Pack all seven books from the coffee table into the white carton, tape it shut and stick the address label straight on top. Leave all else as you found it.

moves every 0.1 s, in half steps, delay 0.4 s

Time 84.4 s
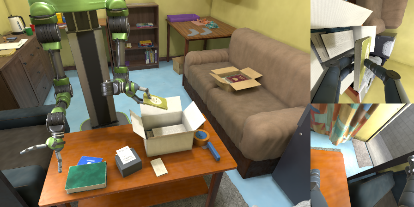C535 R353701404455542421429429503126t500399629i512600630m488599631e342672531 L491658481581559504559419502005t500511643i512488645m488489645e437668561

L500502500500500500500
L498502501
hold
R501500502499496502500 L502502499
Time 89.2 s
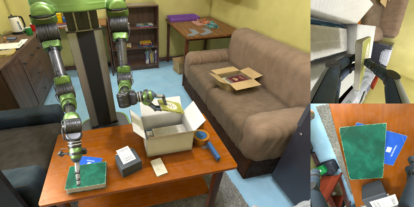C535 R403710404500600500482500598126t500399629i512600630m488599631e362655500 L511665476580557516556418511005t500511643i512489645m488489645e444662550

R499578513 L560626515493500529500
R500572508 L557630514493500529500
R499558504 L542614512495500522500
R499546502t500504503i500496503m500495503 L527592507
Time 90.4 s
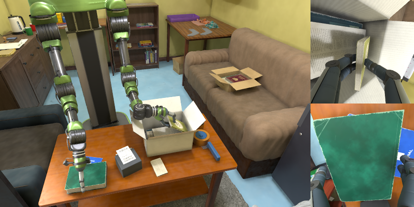C535 R402730406500600500483500599126t500411637i512588638m488586639e362654499 L525702479565575513573433514006t500512644i512489645m488489645e451663552

Rt500525508i500483505m500480506 L483518498496500516500t500513502i500488501m500488501
Rt500536509i500475507m500471508 L485530498496500518500t500507502i500494501m500493501
L487544499497500519500t500508501i500493501m500492501
R499506504i500476507m500471508 L489548499497500519500i500495500m500494500
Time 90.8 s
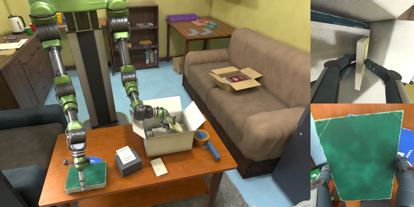C535 R402730406500600500483500599126t500418642i512579644m488579644e362654499 L524705479561578512577437515010t500513643i512486645m488486645e451662552

R497506513502504499500i500475507 L491550498495500520500t500507500i500493500m500494500
R495506528501508498500 L489548499495500520500t500504500i500495500m500497500
R489506553503518497500 L476534496t500505500i500493500m500496500
R483508575505526495500 L465516495t500504500i500496500
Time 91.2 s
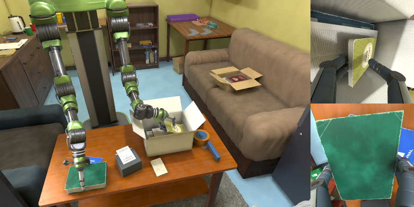C535 R402729406500600499483501599126t500421643i512578644m488578644e362654500 L521709479553584511582446516030t500524645i512477647m488476646e451662552

R478508591504532493500i500478506m500473507 L468494496i500498500m500497500
R476508597504534493500 L479472497501502502500t500504500i500497500m500495500
R477508599504536493500 L476442504500506500500t500512500i500489500m500486500
R477510599504536493500 L465418509500512500500t500520500i500482500m500477499
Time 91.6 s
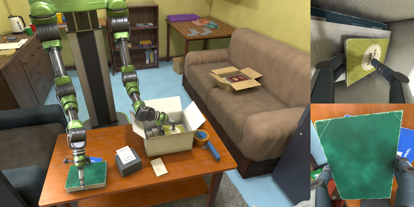C535 R402729409501600498487502599126t500420642i512576645m488576645e361657504 L519717478544589509588455518044t500530645i512469647m488470646e452662552

R477510599504536493500 L449398518499518498500t500517500i500484500m500483500
R477512601504536493500 L438386523499522498500m500492500
R479512601504536493500 L432382524501524496500
R482512602504538493500 L430380525501524496500i500498500
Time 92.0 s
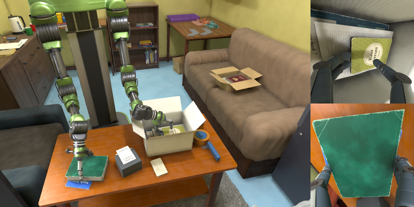C535 R399729424506600498506502600126t500420642i512576645m488576645e355666518 L514713477543590508588456517056t500537645i512464647m488463647e450663553

R484514602504538491500 L428380523501524496500
R482514602504538491500 L429384523501524498500
R479514601504536491500i500480506m500476506 L437398521501522498500
R477514601504536491500 L451418517501518498500
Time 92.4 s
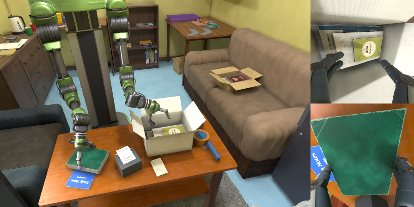C535 R396729439509599495526502597126t500420642i512575645m488575645e349672532 L505695480545589502589455506088t500553645i512448647m488447647e445668561

R477516601504536491500 L468448513
R475516602504538491500 L485476506500504500500
R475514602504538491500
R475514600502538491500
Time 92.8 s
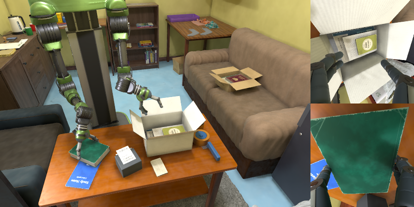C535 R393729455513599491545502589126t500420642i512575645m488575646e342675545 L493675484546588496588453494089t500554645i512447647m488447647e441670566

R475514600502536491500
R475512600500536492500
R475512600500536492500t500536509
R477510593500536492500
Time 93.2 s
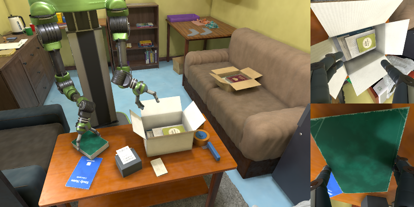C535 R389730470514598487563501578126t500420642i512575645m488575646e334675555 L489668485547588494588453489089t500554645i512447647m488447647e440670566

R481510577500530494500
R484510558502522493500
R491510536503514495500
hold
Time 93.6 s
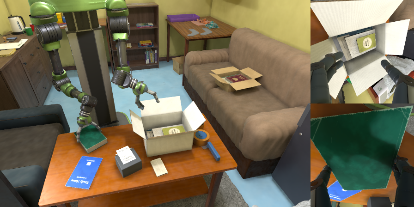C535 R386730486515597481577501564126t500420642i512575645m488575646e324674562 L489668485547588494588453489089t500554645i512447647m488447647e440670566

hold
hold
hold
R495510514
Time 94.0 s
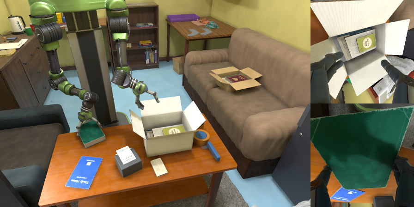C535 R383730496514596477585501553126t500420642i512575645m488575645e318673564 L489668485547588494588453490089t500554645i512447647m488447647e440670566

R495510520
R493510527
R493510527t500526508i500485505m500483505
Rt500509504i500495502m500494502
R495510514t500499499i500501500m500501500
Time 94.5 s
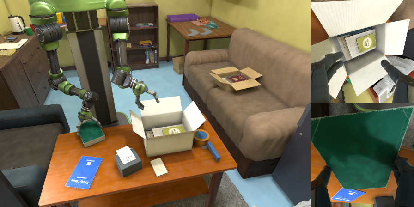C535 R383730497513596477585501552126t500420642i512575645m488575646e318673564 L489668485547588494588453490089t500554645i512447647m488447647e440670566

R498508509t500498499i500502501m500502500
Rt500498498i500503499m500503499
Rt500497498i500502499m500503498
Rt500486491i500515488m500514490
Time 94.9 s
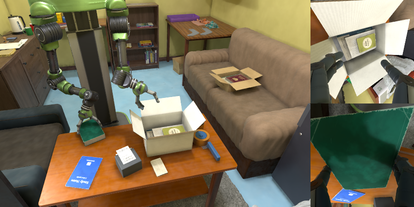C535 R382730500513597478585500552126t500419641i512576644m488576645e316672565 L489668485547588494588453490089t500554645i512447647m488447647e440670566

Rt500479485i500520487m500519487
Rt500484489i500515490
Rt500495496
Rt500504503m500503498
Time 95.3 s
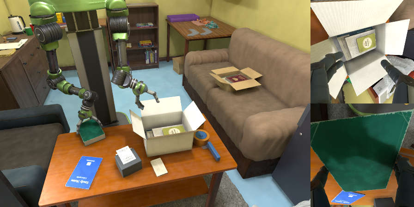C535 R382731501514597479586499552126t500414638i512580643m488580643e315672565 L489668485547588494588453490089t500554645i512447647m488447647e440670566

hold
Rt500503502
hold
R500500500
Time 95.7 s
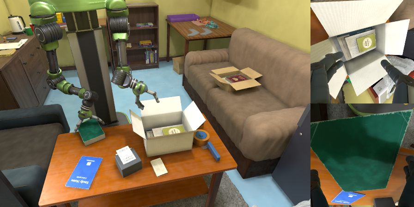C535 R382731501515597479586498552126t500397627i512598632m488597632e315672565 L489668485547588494588453490089t500554645i512447647m488447647e440670566

R498488501
R496474499
R494454493499502498500
R490442484500510494500
R479446458503528481500
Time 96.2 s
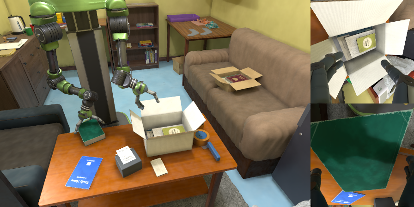C535 R382731501515597479586498552126t500401630i512598632m488598631e315672565 L489668485547588494588453490089t500554645i512447647m488447647e440670566

R469460430506546469500 L497500505
R461474407506560461500 L488498524499504498500
R458478397505568457500 L473500545497508497500
R456480398505570457500 L443512565497514495500
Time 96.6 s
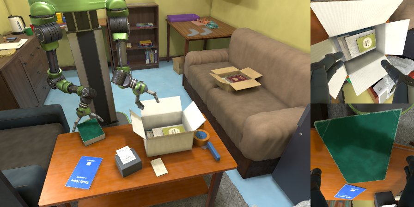C535 R381723499516596478587496549126t500401630i512598632m488598631e315672566 L489668485547588494588453490089t500554645i512447647m488447647e440670566

R457480400506572459500 L411526577496520493500
R457482402506572461500 L385540580496524491500
R459482401506572461500 L370550578493526489500
R460484403507572463500 L362556572493528489500
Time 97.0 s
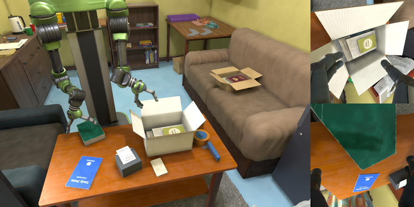C535 R375718483530592475595474517126t500401630i512598632m488598631e322673569 L487668489547588492587452488089t500554645i512447647m488447647e440671569

R462482403507574465500 L356560565493528489500
R462482403510574466500 L352562560494530491500
R462482404510574466500t500504502i500496502m500495502 L349564556494530491500
R462482404510574466500t500512508i500488508m500487508 L346566553494530491500
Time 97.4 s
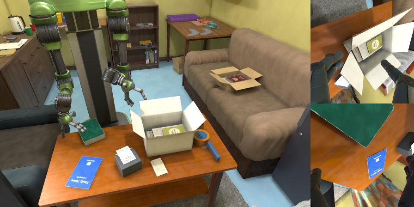C535 R369714466538585464584452476126t500401630i512598632m488598631e332674564 L467674502551584483581447478089t500554645i512447647m488447647e437675590

R463482406510576466500t500512508i500488508m500487508 L346568551494528491500
R465482406510576466500t500512508i500489507m500488508 L345568549494528491500
R465482406510576468500t500511507i500488507m500489507 L345568549494530491500
R465482406512574468500t500510506i500487507m500490506 L345570547494536491500
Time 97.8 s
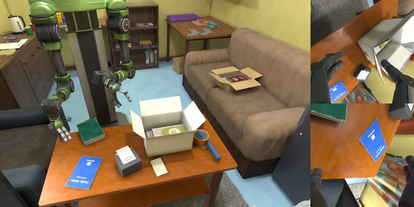C535 R362711449536580452555440442126t500404632i512595633m488594633e337675551 L443684512552580470573440466089t500554645i512447647m488447647e442675605

R462480404514574467500t500509505i500489505m500490505 L346572545494540491500
R464480404518574468500t500509503i500490503m500490503 L350576542494540491500
R464480404522572467500t500512501i500489501m500490501 L355582537494538491500
R464480404524572467500t500513500i500487500m500487500 L360590527494532491500
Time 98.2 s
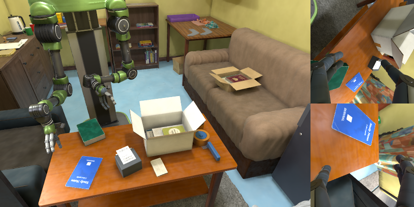C535 R356708433528577442512437423126t500419642i512581643m488580643e337674538 L417695519551575458562434458089t500554645i512447647m488447647e445675604

R464480404524570467500t500512500i500488500m500488500 L366596519496526491500
R462478404524570467500t500512500i500488500m500488500 L377604506496518491500
R462478404524570465500t500512500i500488500m500488500 L391608494496514491500
R462478404525570462500t500504500i500497500m500497500 L424602479497512495500
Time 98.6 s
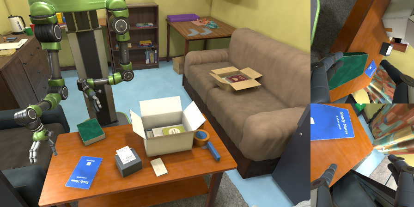C535 R350705416517579441467448421116t500433646i512566647m488567647e336670522 L392707526544570444547429448089t500554645i512447647m488447647e440675598

R462480404525570462500t500515500i500488500m500488500 L456586468497512497500
R464478404525568462500t500504500i500497500m500497500 L483558474
R466478410524564465500t500515499i500488500m500488500
R472482427519552470500t500496500i500502500m500502500 L499512496
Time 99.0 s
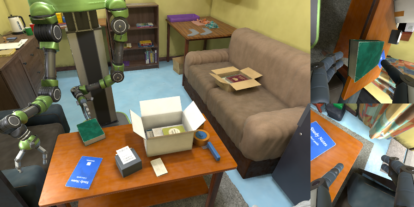C535 R343701400510585448429470437086t500448646i512551647m488551647e333662505 L372724526543565437537424447089t500554645i512447647m488447647e423674593

R478488448513538478500
R488492472
R502500499500500500500
hold
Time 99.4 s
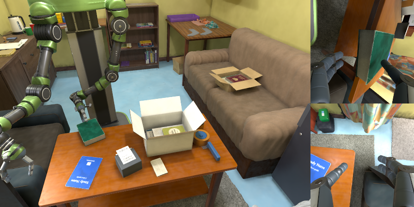C535 R337698384510590457406495467067t500459645i512543647m488543647e327650490 L369733522541564435534423446089t500554645i512447647m488447647e413672590

Ri500501500
hold
hold
R511506503500502500500
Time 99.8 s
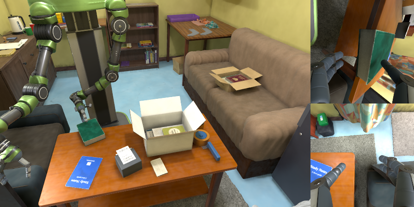C535 R336698382511590458404499472079t500451646i512547647m488548647e326647486 L368733522540564435534423445089t500554645i512447647m488447647e413672590

R524514504499504498500
R547528504501506498500
R566540505503508495500
R578548506503508495500
R580548506503510495500
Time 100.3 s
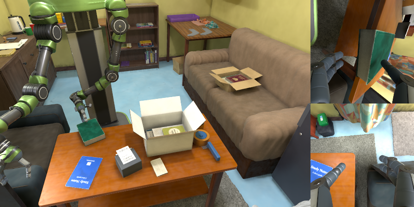C535 R337698382511590458404499472079t500451646i512548647m488548647e326647486 L368733522540564435534423445089t500554645i512447647m488447647e413672590

R568538505501508496500
R549528504
R528516503
R513508503499502498500
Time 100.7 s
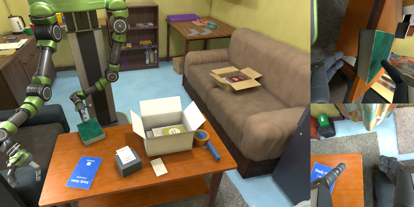C535 R348705382511591459403502477080t500451646i512548647m488548647e330648487 L369733522540564435534423445089t500554645i512447647m488447647e413672590

hold
R501500502
hold
hold
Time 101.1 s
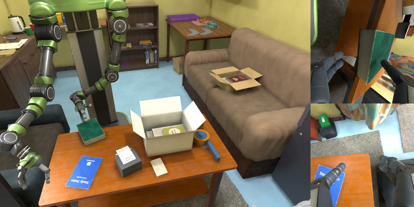C535 R356709383511591459402503480080t500451646i512548647m488548647e334649488 L369733522540564435534423445089t500554645i512447647m488447647e413672590

L508502490
L515504479
L522504467
L525504462
L527504460
L527502460t500496500i500503500m500504500
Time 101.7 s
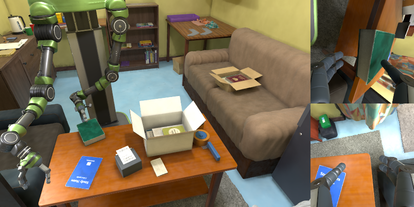C535 R356709383512591459402504480080t500451646i512548647m488548647e334649488 L369733521540564435534423445089t500554645i512447647m488447647e413672590

L524500465t500495500i500504500m500505500
L519498472t500495500i500504500m500505500
L512498484t500495500i500504500m500505500
Lt500495500i500504500m500505500
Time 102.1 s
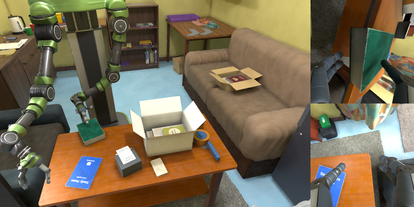C535 R356709383512591459402504480080t500451646i512548647m488548647e334649488 L373734515540564435534423445089t500554645i512447647m488447647e415672589

Lt500495500i500505500m500501500
L500500500t500495500i500499500m500499500
Lt500495500m500499500
Lt500495500
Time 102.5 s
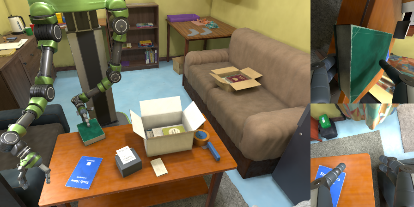C535 R356709383512591459402504480080t500451646i512548647m488548647e334649488 L376733510540564435534423445079t500548645i512452647m488452647e417672588

Lt500495500
Lt500495500
Lt500495500
Lt500495500
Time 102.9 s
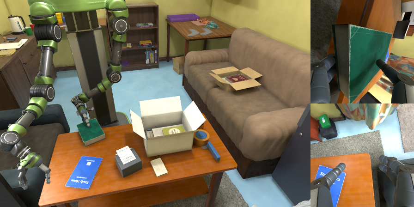C535 R356709383512591459402504480080t500451646i512548647m488548647e334649488 L376733510540564435534423446073t500541645i512451647m488452646e417673588

Lt500495500
Lt500495500
Lt500495499i500504500m500505500
Lt500484496i500514500m500515500
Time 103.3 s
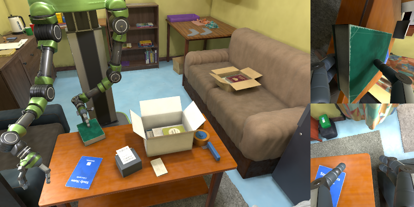C535 R356709383512591459402504480080t500451646i512548647m488548647e334649488 L376733510540564435534423446067t500535645i512451647m488452646e417672588

Lt500473490i500524498m500524498
L502502501t500471488i500525497m500525497
Lt500470488i500525496m500526496
L502504501t500470489i500522497
Li500520498m500522498
Lm500521498
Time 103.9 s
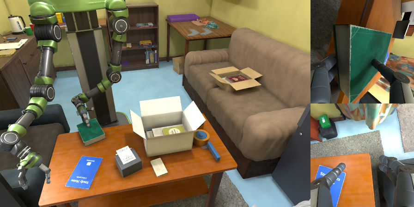C535 R356709383512591459402504480080t500451646i512548647m488548647e334649488 L376733510540564434533423446055t500529644i512456646m488457646e417672588

hold
L502498499
L500488500
L501472502
